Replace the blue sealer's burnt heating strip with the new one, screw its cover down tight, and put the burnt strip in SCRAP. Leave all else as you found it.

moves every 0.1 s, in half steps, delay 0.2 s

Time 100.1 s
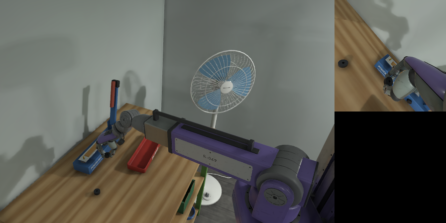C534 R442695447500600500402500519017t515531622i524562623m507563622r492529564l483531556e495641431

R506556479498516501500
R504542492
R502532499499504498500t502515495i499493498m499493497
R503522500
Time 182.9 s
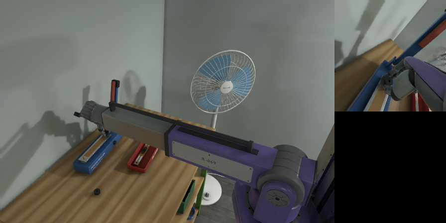C534 R431696490499600500542501591016t514531622i524563623m506563622r492529566l483530558e450641451

R503498500499506498500
Rt505520492i498489497m500494498r500500498
hold
Rt502510497i499495499m500497499r500500499
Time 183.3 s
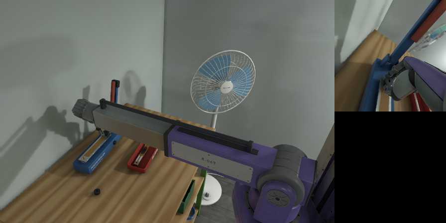C534 R431696490500600500565500576016t514531622i524562623m506563622r492528565l483531556e443641454

R503500500500498500500t499500500i500499500m500500499r500500501
R503500500500494500500t500499500i499500500
R503500500500490500500m500501500
R502500499500480500500t500500499i500501500m500501500
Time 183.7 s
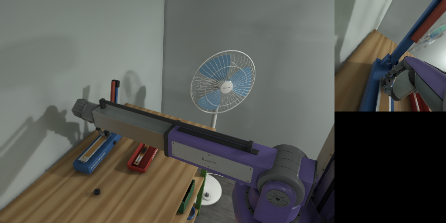C534 R431696490500600500565500576018t514530622i524564623m506563622r492528564l483531556e443641454

R502500499500464500500t500500499i500501500m500502500
R502500499500440500500t500496499i500505500m500506500
R503500500500414500500t500495500i500506500m500508501r500500504l499501504
R503500500500398500500t501497500i500504500m501505501r499502509l500500506
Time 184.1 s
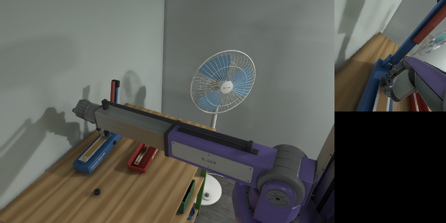C534 R431696490500600500553500585021t514528622i524565623m506565622r492528565l483531557e446641452

R503500497500390503500m501501501l500500510
R503500500500388503500t501501500m500498500r499502508l500501507
R503500500500388503500m500498500r500501503l500501504
R504498502500388503500m500499500r500501503l500501502
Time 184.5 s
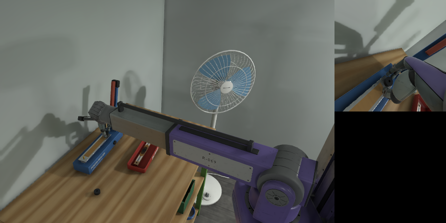C534 R431696490501600499490501600031t515525622i524570623m506571623r492530572l483531563e463641449

R504498502500388503500l500501502
R503498503500390503500l500500504
R503500503498390504500
R501498502498392504500l500500502
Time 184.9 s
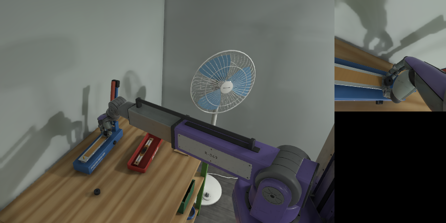C534 R432696490502600500423502563029t515525622i524570623m506570623r491531577l482532567e479641459

R501498502497394503500
R501498502497420503500
R501498502497458503500
hold
